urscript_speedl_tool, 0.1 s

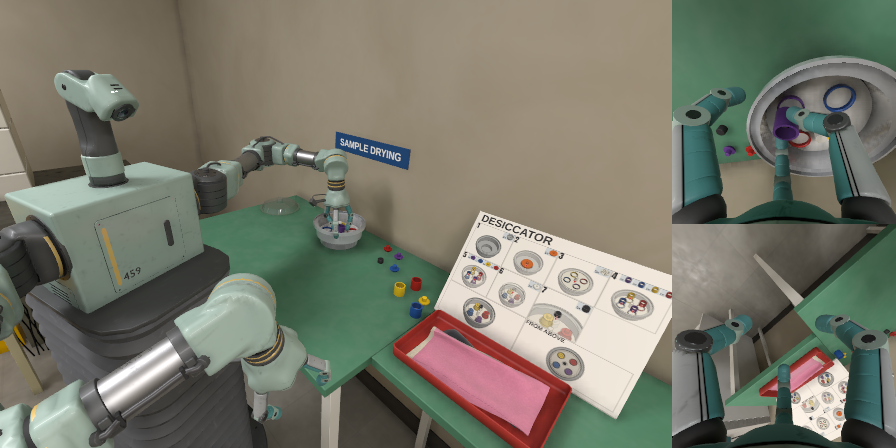R -60 480 379, 18 92 35, 44 -39 81, 80, tips 0 -48 147, 41 24 147, -42 24 147. L 21 530 1059, 6 100 -3, -82 6 56, 52, tips 0 12 145, 49 -28 147, -28 -20 150. Base. Camera 616, 1 44 90, 100 -3 0

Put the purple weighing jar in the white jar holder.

speedl(in_tool([0.000, 0.000, 0.000, 0.00, 0.00, 0.00]), a=5) # right
rq_move(111) # right
set_thumb([0.000, 0.000, 0.000]) # right
set_index([0.000, 0.000, 0.000]) # right
set_middle([0.000, 0.000, 0.000]) # right
speedl(in_tool([0.010, 0.010, 0.018, 0.15, -0.11, -0.02]), a=5) # left
rq_move(188) # left
set_thumb([0.000, 0.000, 0.000]) # left
set_index([0.000, 0.000, 0.000]) # left
set_middle([0.000, 0.000, 0.000]) # left
set_base([0.000, 0.000, 0.00])
